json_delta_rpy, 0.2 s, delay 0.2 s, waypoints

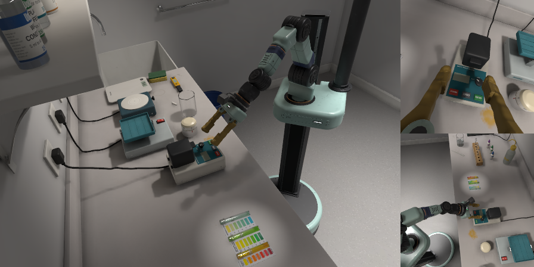R 447 -215 139, 57 -53 -63, -68 -73 -1, 58. Camera 1040 80 704, -67 -38 -64, -41 91 -11

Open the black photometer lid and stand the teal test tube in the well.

{"arm": {"position": {"x": 0.7, "y": -0.6, "z": -4.9}, "rotation": {"roll": 0.3, "pitch": 0.6, "yaw": -2.0}}}
